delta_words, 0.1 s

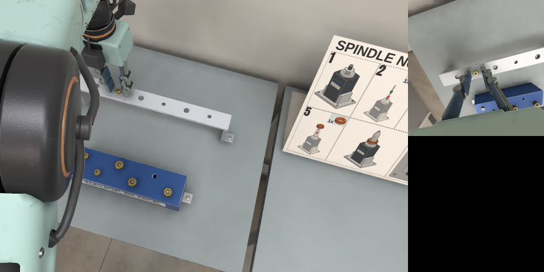R -158 594 392, 0 100 0, 97 0 -26, 30. Base. Camera 703, 6 91 41, 100 -7 0

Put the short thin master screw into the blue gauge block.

R right 0 tipaway 0 close 30 B500500500
